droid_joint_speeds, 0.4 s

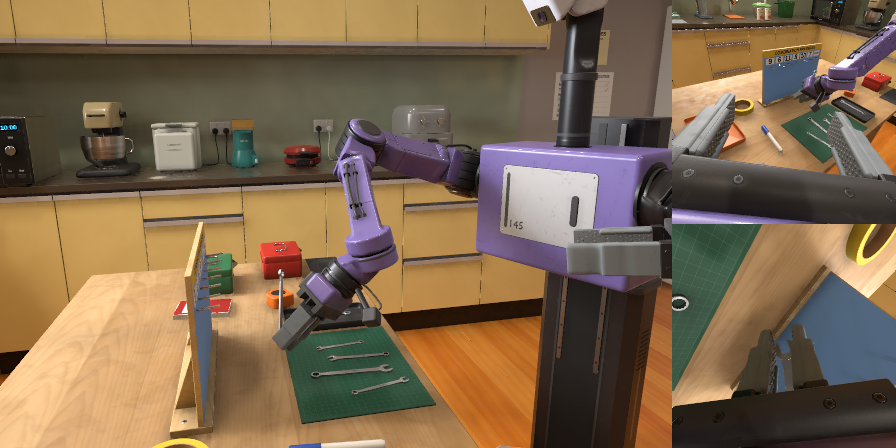R joints 110 19 54 91 39 79 -51, 647 -126 837, 65 -28 -71, 73 47 49, 19. L joints 151 88 35 104 3 -58 114, 525 291 1068, 44 -89 -14, -90 -43 -9, 94. Torso joints 635. Base. Camera 1012 544 1216, -56 -80 -23, -82 58 -2

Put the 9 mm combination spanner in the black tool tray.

[0.00, 0.89, 0.12, 0.89, -0.55, 0.36, 1.70, 1.00, 0.00, 0.00, 0.00, 0.00, 0.00, 0.00, 0.00, 0.00, 0.000, 0.000, 0.000, 0.000]
